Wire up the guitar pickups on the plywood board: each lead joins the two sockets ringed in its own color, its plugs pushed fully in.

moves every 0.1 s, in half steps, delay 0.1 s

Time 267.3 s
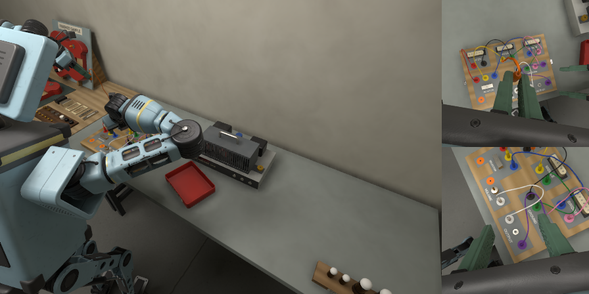C544 R385665442461582542574500568060e473623379 L359619471540588526554500416009e262590446

hold
hold
hold
hold
hold
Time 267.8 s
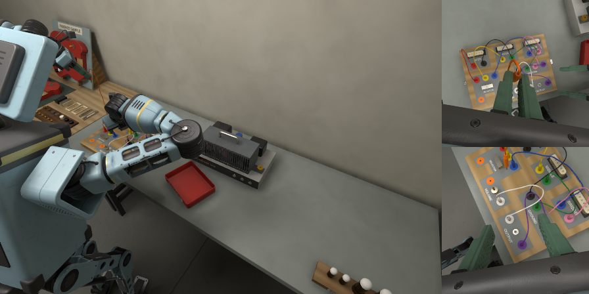C544 R385665442461582542574500568060e473623379 L359619471540588526554500416009e262590446

hold
hold
hold
hold
hold
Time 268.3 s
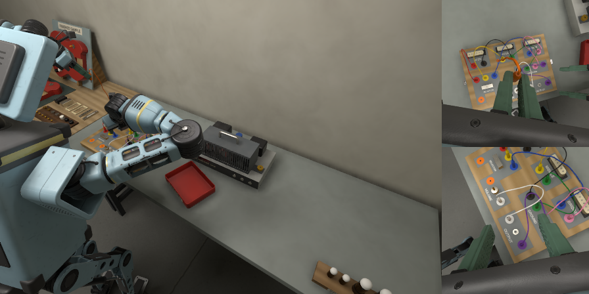C544 R385665442461582542574500568060e473623379 L359619471540588526554500416009e262590446

hold
hold
hold
hold
hold
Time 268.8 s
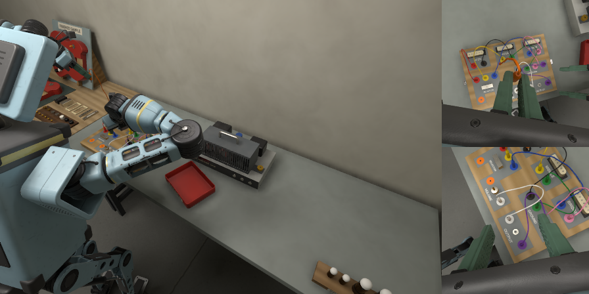C544 R385665442461582542574500568060e473623379 L359619471540588526554500416009e262590446

hold
hold
hold
hold
hold
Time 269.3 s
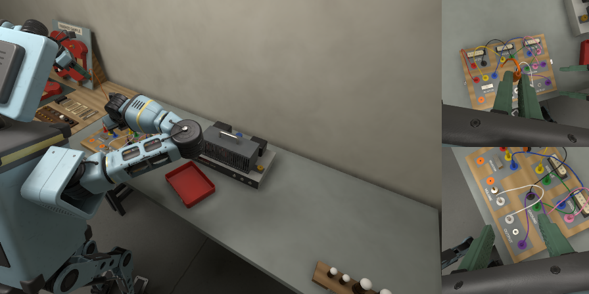C544 R385665442461582542574500568060e473623379 L359619471540588526554500416009e262590446

hold
hold
hold
hold
hold
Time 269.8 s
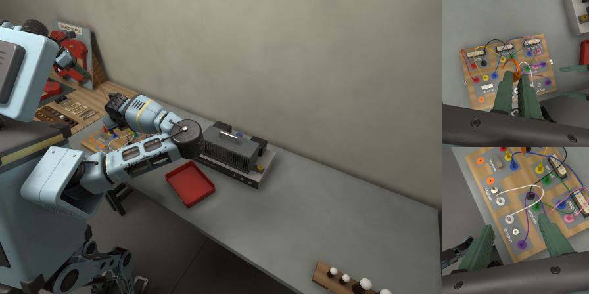C544 R385665442461582542574500568060e473623379 L359619471540588526554500416009e262590446

hold
hold
hold
hold
hold
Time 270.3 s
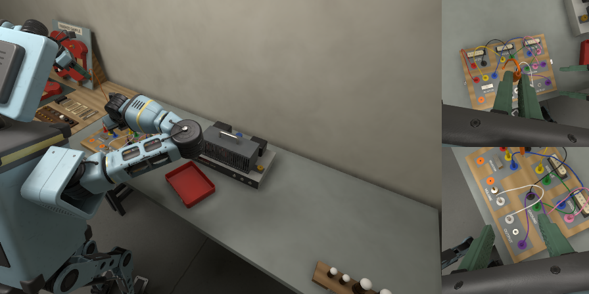C544 R385665442461582542574500568060e473623379 L359619471540588526554500416009e262590446

hold
hold
hold
hold
hold
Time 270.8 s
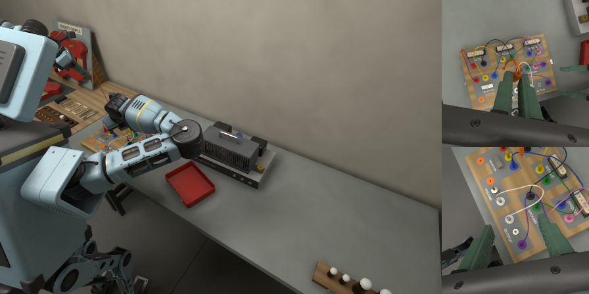C544 R385665442461582542574500568060e473623379 L359619471540588526554500416009e262590446

hold
hold
hold
R487510521500500500490
R474522543
R462536565
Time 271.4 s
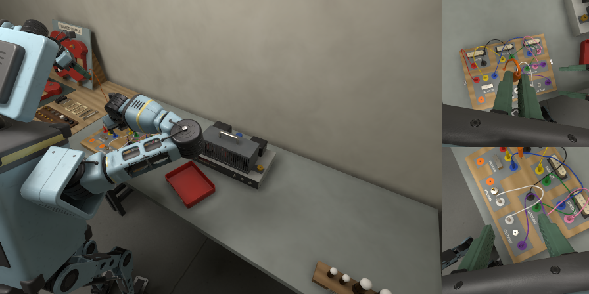C544 R384666444461582543574500568057e472623381 L359619471540588526554501416009e262590446

R455542580
R449544586
R447544587500500500490e445516579
R452544583e444516569
R456538573e447518557
